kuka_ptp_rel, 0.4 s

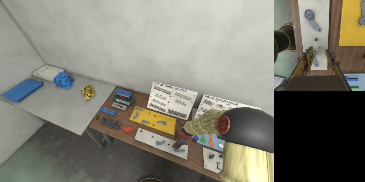R joints -21 15 40 107 2 18 -90, 440 156 71, 0 1 -100, 95 32 0, 44. Torso joints 285. Base. Camera 38 241 976, 54 42 -73, 61 -79 0

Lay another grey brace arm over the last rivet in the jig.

PTP_REL {A1 -5.56, A2 8.76, A3 -4.78, A4 -12.36, A5 -1.19, A6 7.98, A7 8.70}
